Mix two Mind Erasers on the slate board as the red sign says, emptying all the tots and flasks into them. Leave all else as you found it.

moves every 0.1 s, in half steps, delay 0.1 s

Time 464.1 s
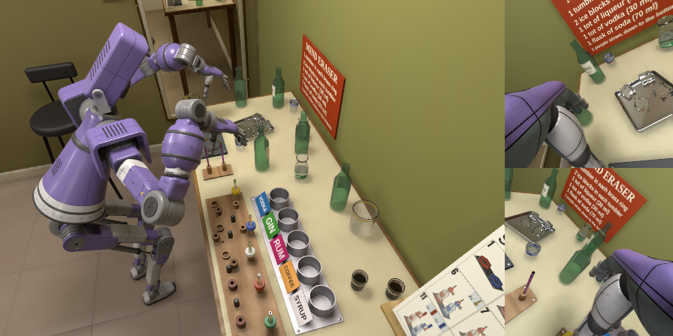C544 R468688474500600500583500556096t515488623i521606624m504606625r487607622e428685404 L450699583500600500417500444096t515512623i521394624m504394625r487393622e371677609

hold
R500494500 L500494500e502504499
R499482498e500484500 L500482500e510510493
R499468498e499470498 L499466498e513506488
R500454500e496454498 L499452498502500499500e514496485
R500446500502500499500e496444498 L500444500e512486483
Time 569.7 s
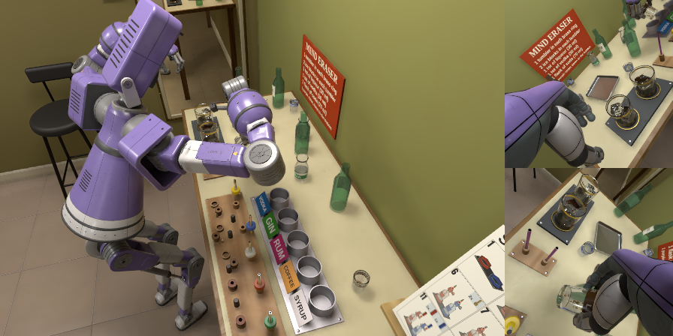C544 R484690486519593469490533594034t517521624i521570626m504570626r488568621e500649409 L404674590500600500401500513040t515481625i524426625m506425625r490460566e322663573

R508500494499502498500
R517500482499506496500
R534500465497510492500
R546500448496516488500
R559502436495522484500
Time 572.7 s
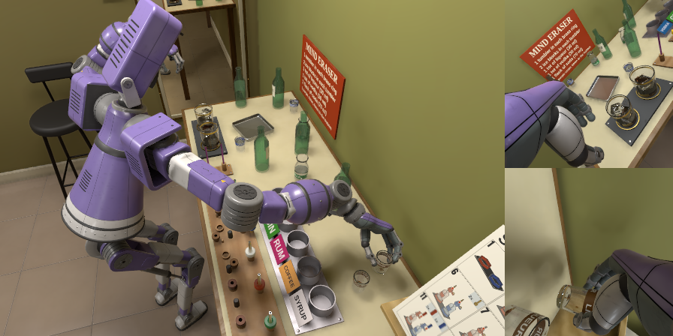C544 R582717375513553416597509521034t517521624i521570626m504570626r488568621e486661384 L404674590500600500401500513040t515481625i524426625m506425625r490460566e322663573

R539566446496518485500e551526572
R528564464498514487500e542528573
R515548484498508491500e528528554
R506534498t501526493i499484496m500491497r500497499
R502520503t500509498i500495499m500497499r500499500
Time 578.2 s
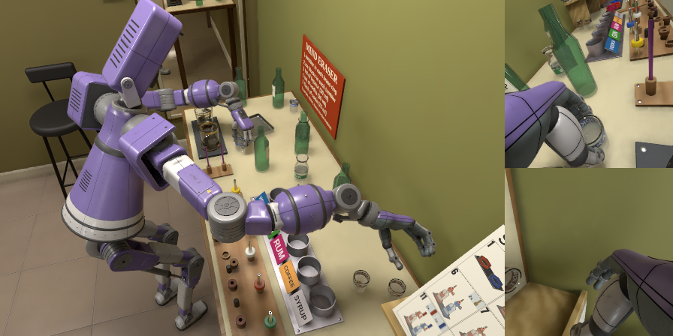C544 R589692364536550421591499542064t515507624i521587625m504586625r487587621e478662376 L476730531486598485428500569038t515482625i524428625m506429625r490460566e396697564

Lt500499500m500501500
Lt501488498i499506499m500505498r500500499
Lt502476494i498512497m499511496r500500497
Lt503467490i498516496m499515494
L500498500i498516495r500500497
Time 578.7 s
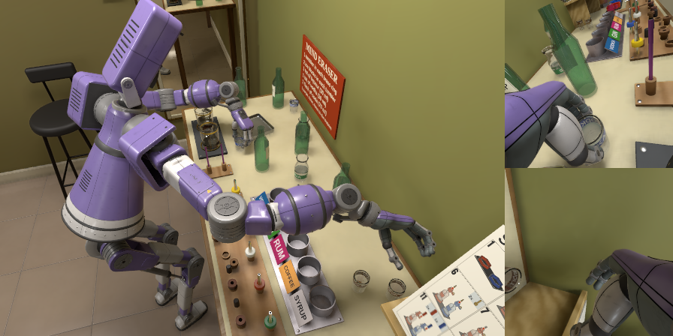C544 R589692364536550421591499542064t515507624i521587625m504586625r487587621e478662376 L476730531486598485428500569034t515479625i524430625m506431625r490460564e396697564

L500488500t502468490i498518495m500516494r500500497
L498474501500500497500
L494450505503500488500r500500497e484482519
L484430509507498480500e469478528
L470416517510498473500r500499497e450478537
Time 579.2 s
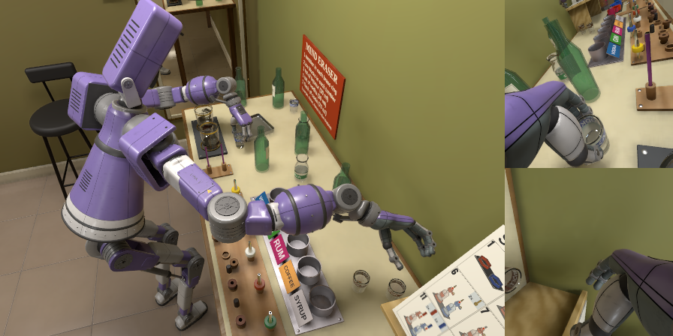C544 R589692364536550421591499542064t515507624i521587625m504586625r487587621e478662376 L476723532491599487428503569034t515479625i524431625m506431625r490460560e395695566

R500500500 L456410528513498468500
L438424534514500465500
L426438535514500465500t503467489r500499499
L429464528512500469500
L437480522511500474500
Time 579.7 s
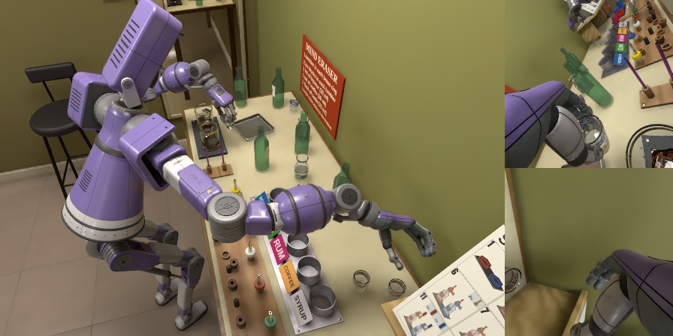C544 R589692364536550421591499542064t515507624i521587625m504586625r487587621e478662376 L462704540521598499430516569033t515479625i524430625m506431625r490458557e375691576

L455494513507500482500r500499499
L472500506503500490500
L487502502502500496500
hold
hold
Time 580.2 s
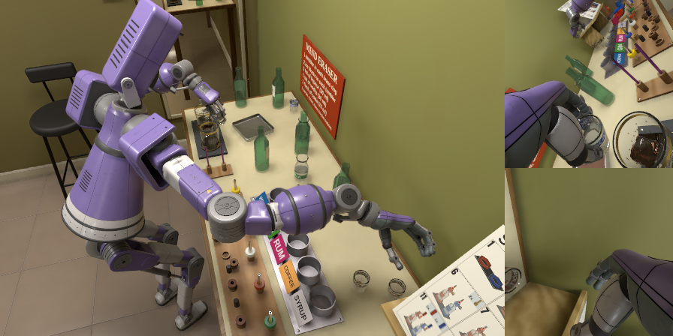C544 R589692364536550421591499542064t515507624i521587625m504586625r487587621e478662376 L454702543533594504432521570033t515479625i524430625m506431625r490457556e359692577

hold
hold
hold
hold
hold
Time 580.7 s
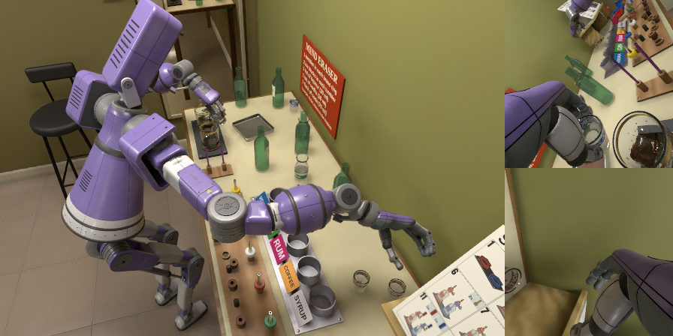C544 R589692364536550421591499542064t515507624i521587625m504586625r487587621e478662376 L454702543533594504432521570033t515479625i524430625m506431625r490457556e359692577

hold
hold
hold
hold
hold
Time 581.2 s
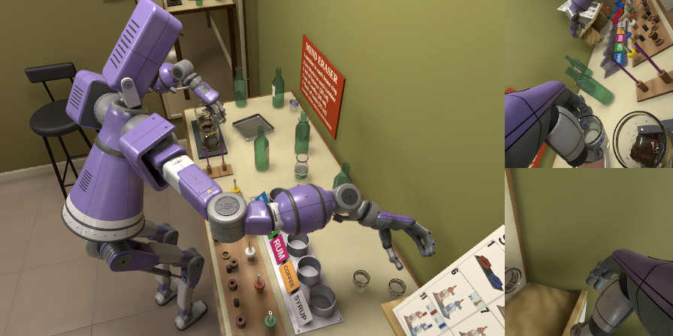C544 R589692364536550421591499542064t515507624i521587625m504586625r487587621e478662376 L454702543533594504432521570033t515479625i524430625m506431625r490457556e359692577

hold
L499502498501500494500
L499504498504500489500
L497508500507500480500
L497512500510500473500t504468489
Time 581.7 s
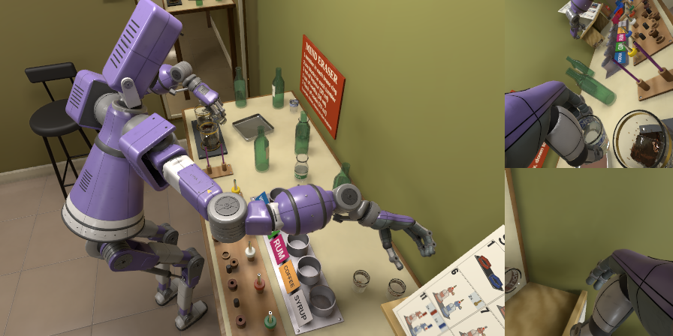C544 R589692364536550421591499542064t515507624i521587625m504586625r487587621e478662376 L454703543538592506433523571033t515479625i524430625m506431625r490457556e357692576

L496514498512500469500
L496514498513500468500
L496510498513500468500
L496506498511500472500
L493506498511500474500
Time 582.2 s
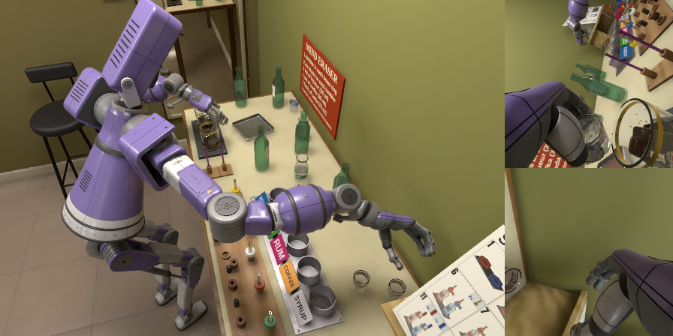C544 R589692364536550421591499542064t515507624i521587625m504586625r487587621e478662376 L454705543562577515441533574033t516479624i524430625m506431625r490457556e345697572

L493506498511500474500
L495504496511500474500
L496504498511500474500
L494504499511500474500
L493506498511500474500
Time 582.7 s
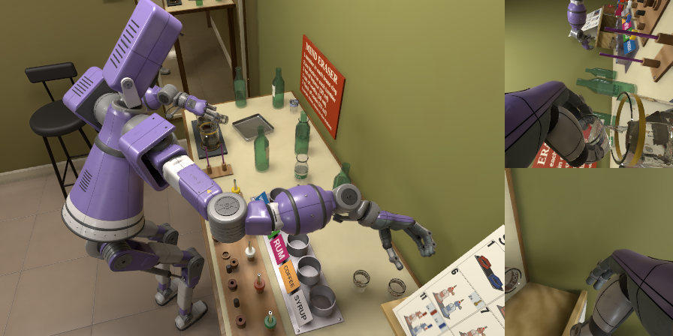C544 R589692364536550421591499542064t515507624i521587625m504586625r487587621e478662376 L453706542578559522449539577033t516479624i524430625m506431625r490457556e335700568

L493506498511498474500
L496504498511500474500
L496504498511500474500
L496504498511500474500
L495504496511500474500
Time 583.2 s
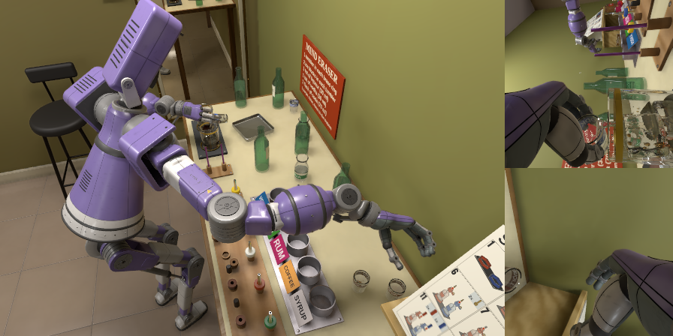C544 R589692364536550421591499542064t515507624i521587625m504586625r487587621e478662376 L452706542589537527459542581033t516479624i524430625m506431625r490457556e328699565

L494502499511500474500t501468490
L494502499510500473500
L493500498511500474500
L493500498511500474500
L495496496510500477500
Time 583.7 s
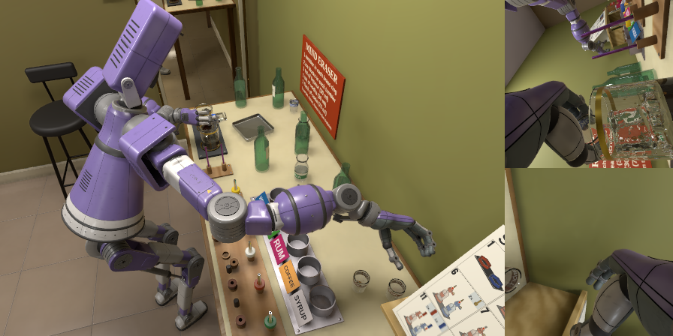C544 R589692364536550421591499542064t515507624i521587625m504586625r487587621e478662376 L451706541595512529469542585033t515479624i524430625m506431625r490457556e327695567

L496496498507500482500
L499498498503500490500
L500500500502500496500
hold
hold
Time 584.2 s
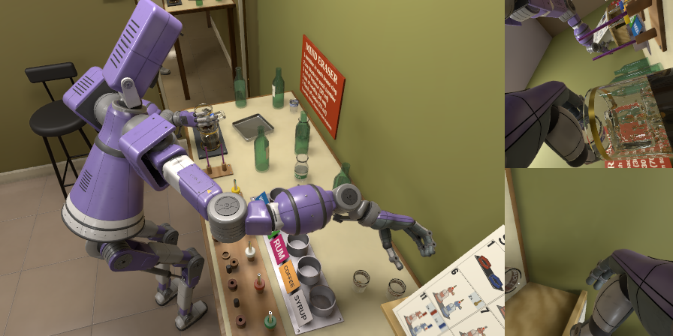C544 R589692364536550421591499542064t515507624i521587625m504586625r487587621e478662376 L450705541596500529473542587033t515479624i524430625m506431625r490457556e328696567

hold
hold
hold
hold
hold
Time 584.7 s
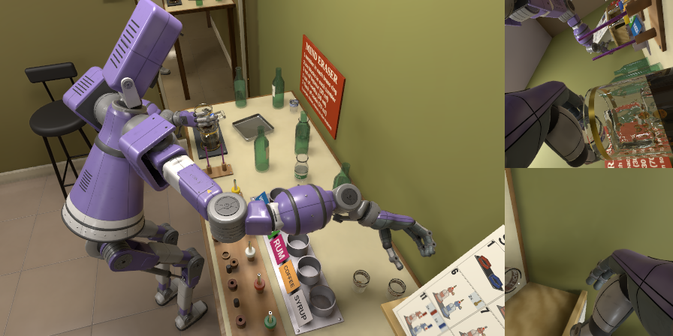C544 R589692364536550421591499542064t515507624i521587625m504586625r487587621e478662376 L450705541596500529473542587033t515479624i524430625m506431625r490457556e328696567

hold
hold
hold
hold
hold
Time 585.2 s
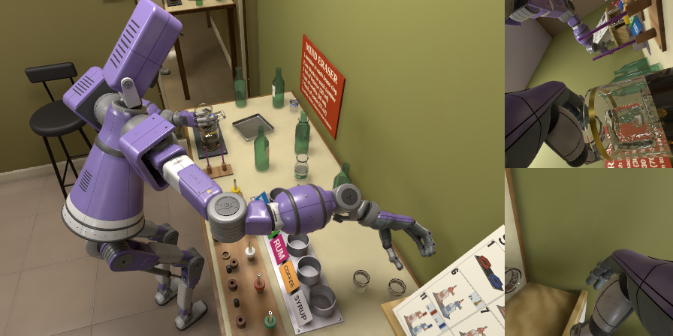C544 R589692364536550421591499542064t515507624i521587625m504586625r487587621e478662376 L450705541596500529473542587033t515479624i524430625m506431625r490457556e328696567

hold
hold
L500498500498500504500
L501498502496500508500
L504496502494500515500
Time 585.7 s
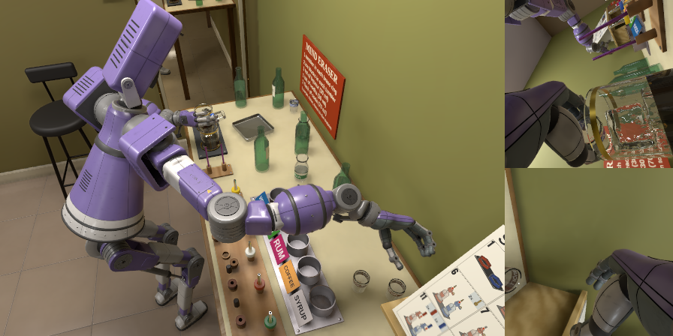C544 R589692364536550421591499542064t515507624i521587625m504586625r487587621e478662376 L450705541596502529473542587033t515479624i524430625m506431625r490457556e328696567

L507494502491500524500
L507490502487500532500
L507490502485500536500
L508488501485500536500
L508484501485500536500
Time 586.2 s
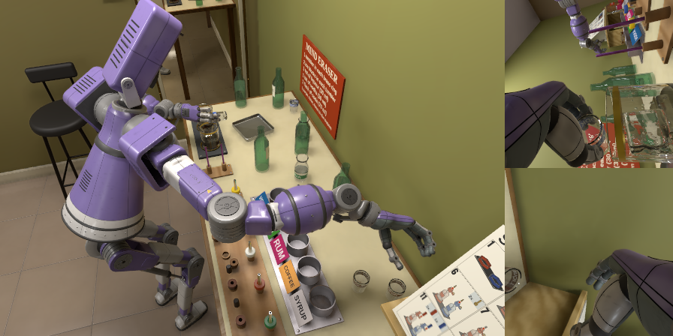C544 R589692364536550421591499542064t515507624i521587625m504586625r487587621e478662376 L452704542592529528462542582033t515479624i524430625m506431625r490457556e327696566

L507482502485500536500
L510482503486500538500
L516482498484500539500
L522482493484500539500
L527486490486500538500
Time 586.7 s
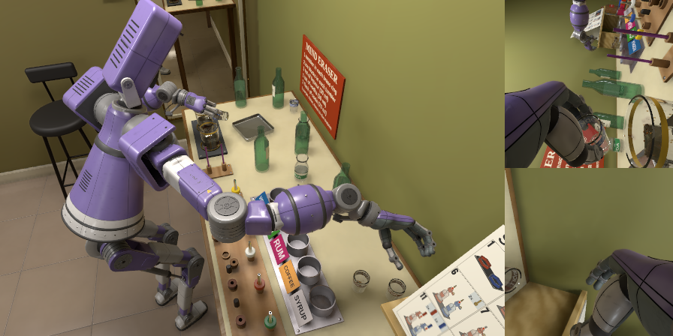C544 R589692364536550421591499542064t515507624i521587625m504586625r487587621e478662376 L455701541576562521448538577033t515479624i524430625m506431625r490457556e337703566

L529490489486500538500
L530496487485500536500
L532500486485500536500
L535508487485500536500
L538516484486502538500
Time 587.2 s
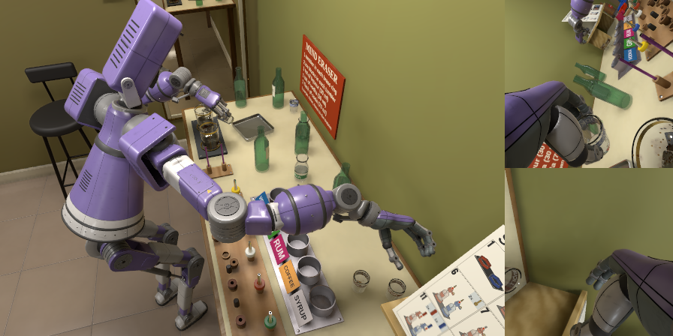C544 R589692364536550421591499542064t515507624i521587625m504586625r487587621e478662376 L462700538550586511437528572033t515479624i524430625m506431625r490457556e361701572

L544532482486502538500
L547548483485500536500
L548564484483500538500
L542572486485500536500
L533568491487500537500
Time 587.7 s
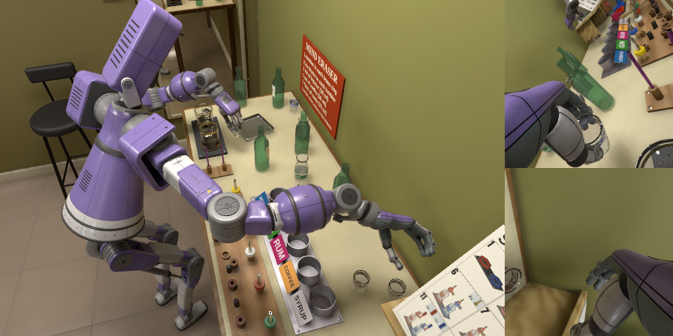C544 R589692364536550421591499542064t515507624i521587625m504586625r487587621e478662376 L472713533518598497430515570033t515479624i524430625m506431625r490457556e382699570

L525560494486500538500
L520548497486500535500
L513542498487500530500
L506534498493500518500
L501528502498500507500t502475493i498514496m500511496
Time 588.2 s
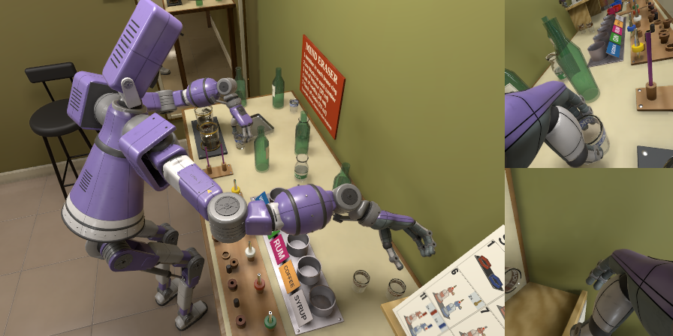C544 R589692364536550421591499542064t515507624i521587625m504586625r487587621e478662376 L476727531487598485428501569033t515479624i524430625m506431625r490457556e396698564

L498516501t501491499i499505499m500504499
L500512500t500501500i500499500m500499500
Lt500501500m500499500
Lt500501500i500498500m500498500
Lt500501500i500498500m500498500
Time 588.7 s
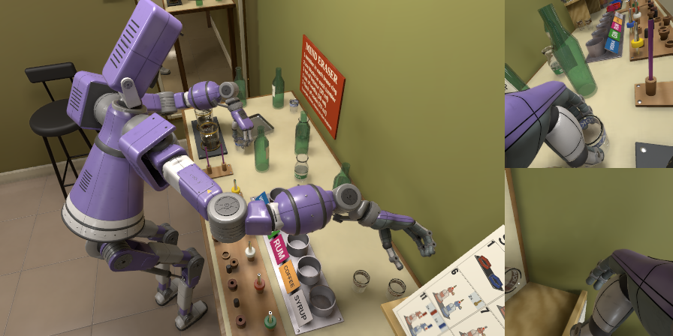C544 R589692364536550421591499542064t515507624i521587625m504586625r487587621e478662376 L476730531486598485428500569038t515482625i524429626m506430625r490457556e396700562

Lt500504500i500494500m500494500r500501502
Lt500508500i500490500m500489500r500501505
Lt500511500i499488500m500487500r500503506
Lt500507500r500502506
Lr500501505
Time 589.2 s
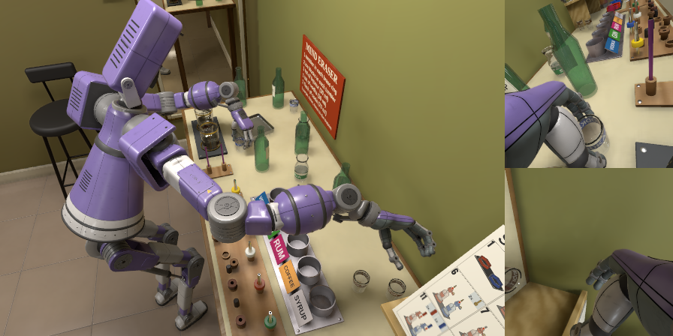C544 R589692364536550421591499542064t515507624i521587625m504586625r487587621e478662376 L476730531486598485428500569060t515491625i524416626m506416626r490459561e396700562

hold
Lr500500502
hold
R495498506501500502500 L501490502
R489494516 L502478503
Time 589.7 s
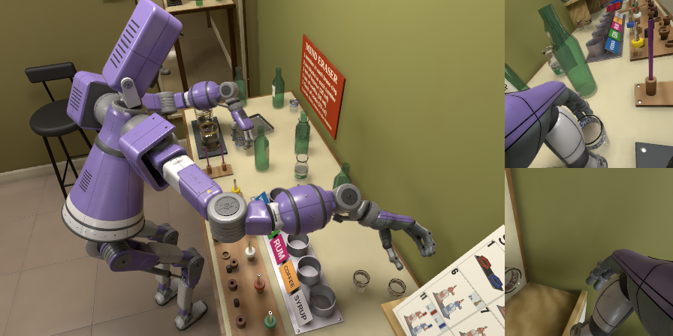C544 R589692364536550421591499542064t515507624i521587625m504586625r487587621e478662376 L476730531486598485428500569064t515493625i523414626m506414625r490460566e396700562

R479490533505498504500 L503456508
R468490551508498504500 L501436514
R457490569510498507500 L489418526
R448490584513496508500 L469412535
R443492587513496508500e484506492 L447416539
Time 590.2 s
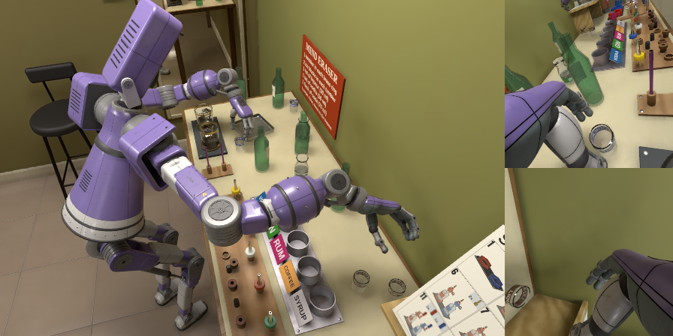C544 R582690377536556426590500543064t515507624i521587625m504586625r487587621e475662374 L475715535486598485428500569064t515493625i523414626m506414625r490460566e398694565

R441494591513496508500e495508496 L427422539
R442498590514496509500 L416434535
R441500591514496509500 L408442534
R441500591514496509500 L411452531
R442502593514496509500 L423460530
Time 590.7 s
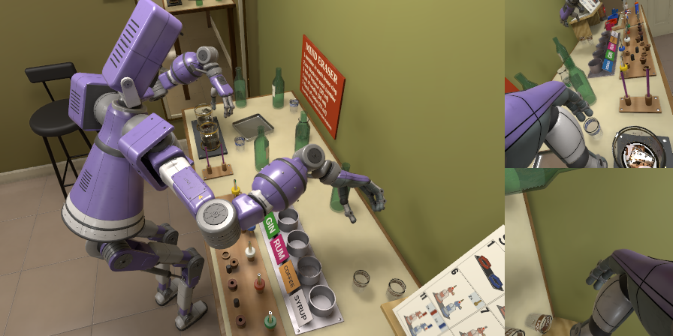C544 R566689401535567435588501547064t515507624i521587625m504586625r487587621e472663373 L455697545487598486428500569064t515493625i523414626m506414625r490460566e385687574

R444502592514496509500 L445472523
R445504591514496509500e519498516 L466484515
R445506591514496509500e523500520 L484492509
R445506591516496511500e527496523
R446504592516496511500e532490526
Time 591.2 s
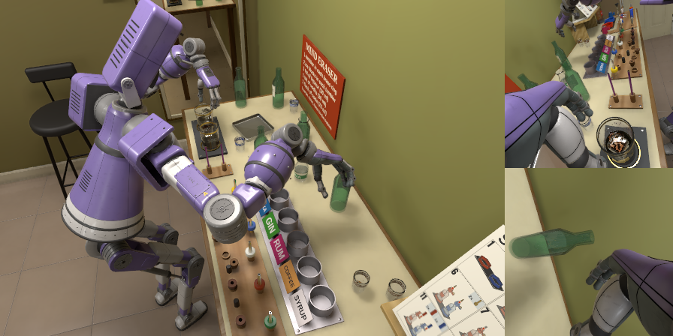C544 R551690426531578445586501551064t515507624i521587625m504586625r487587621e477662376 L444691549486598485428500569064t515493625i523414626m506414625r490460566e375685578

R448504591516496511500 L500502500
R448504594517496510500
R449502593517494510500
R455500583514494509500
R463500570513496508500
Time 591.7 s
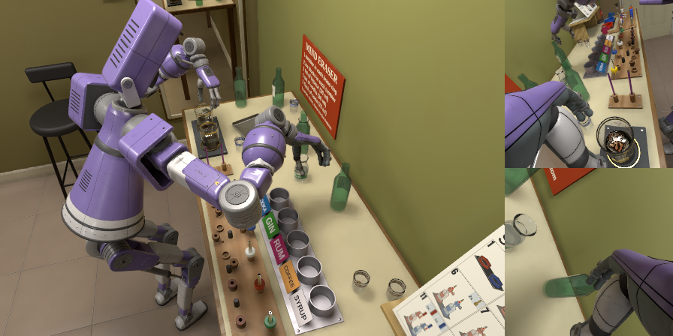C544 R538691450527587459584501555064t515507624i521587625m504586625r487587621e485659384 L444691549486598485428500569064t515493625i523414626m506414625r490460566e375685578

R473500550510498507500
R481500532506498505500
R492500516
hold
R500500500
